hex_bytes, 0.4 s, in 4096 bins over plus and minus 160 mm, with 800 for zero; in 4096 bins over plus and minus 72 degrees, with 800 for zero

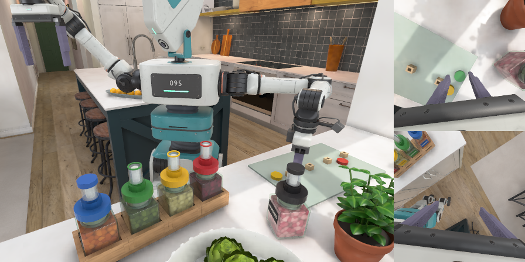R -488 91 799, 0 100 0, -99 0 16, 128. L 321 439 653, -1 100 0, -45 -1 -89, 57. Base. Camera 500, 0 39 92, 100 0 0

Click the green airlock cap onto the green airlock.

8008008008008008000007AF7FE8B98008008008EE800800800
